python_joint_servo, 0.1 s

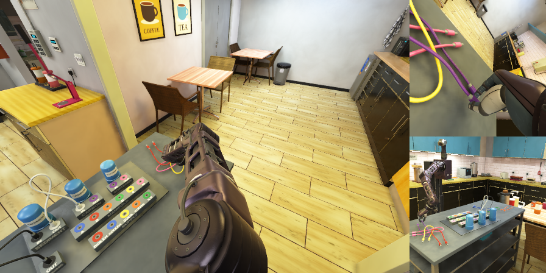R joints 52 74 -101 56 74 -69 114, 240 -627 35, -21 13 -97, -53 -84 0, 3, tips 13 28 105, 13 50 106, 5 37 54, -8 35 48, -18 34 44. Torso joints 811. Base. Head -78 37. Camera 68 -89 687, 16 -78 -60, -98 -20 0
arm.servo_j([0.901, 1.289, -1.758, 0.980, 1.283, -1.205, 1.986])
arm.gripper.move(0.003)
arm.move_thumb(0.013, 0.028, 0.105)
arm.move_index(0.013, 0.050, 0.106)
arm.move_middle(0.005, 0.037, 0.054)
arm.move_ring(-0.008, 0.035, 0.048)
arm.move_little(-0.018, 0.034, 0.044)
torso.move(0.811)
base.move(0.000, 0.000, 0.000)
head.move(-1.365, 0.647)

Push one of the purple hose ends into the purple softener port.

arm.servo_j([0.896, 1.326, -1.764, 1.023, 1.207, -1.128, 1.910])
arm.gripper.move(0.001)
arm.move_thumb(0.014, 0.039, 0.102)
arm.move_index(0.015, 0.039, 0.102)
arm.move_middle(0.005, 0.038, 0.053)
arm.move_ring(-0.009, 0.035, 0.047)
arm.move_little(-0.018, 0.035, 0.043)
